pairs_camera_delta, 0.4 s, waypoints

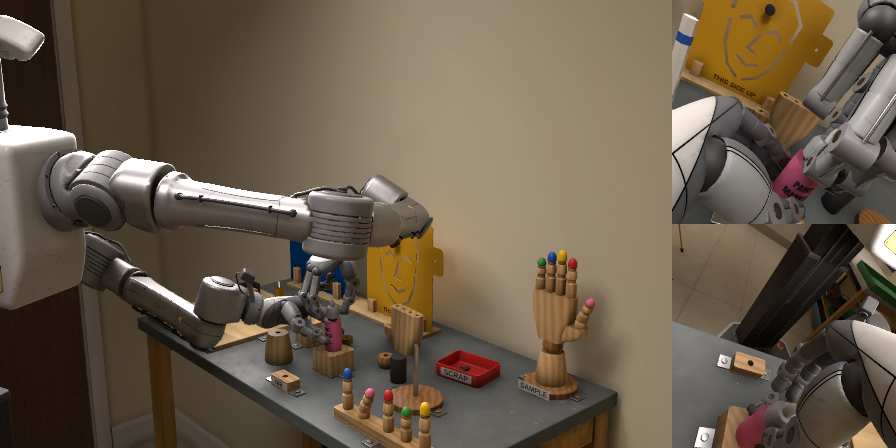R -8 164 1626, 2 96 27, -95 10 -29, 34, tips 14 25 134, 26 76 135, 7 76 135, -11 44 71. L -10 215 1651, 76 53 -39, -56 22 -80, 24, tips 15 -29 134, 23 -69 135, 7 -69 135, -11 -47 60. Base. Camera 1521, -2 -97 -25

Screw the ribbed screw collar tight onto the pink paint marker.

R: position x=-1 y=-2 z=+2 rotation rx=-1.6 ry=-47.8 rz=-12.9 grip=+1 thumb thumb_x=+0 thumb_y=-1 thumb_z=+0 index index_x=+0 index_y=+0 index_z=+0 ring ring_x=+0 ring_y=+0 ring_z=+0 | L: position x=+0 y=+0 z=-1 grip=-15 thumb thumb_x=+12 thumb_y=-48 thumb_z=-24 index index_x=-1 index_y=+25 index_z=-10 middle middle_x=-1 middle_y=+20 middle_z=-9 ring ring_x=+0 ring_y=+0 ring_z=+0 | base forward=+1 left=+0 turn_left=+0.0
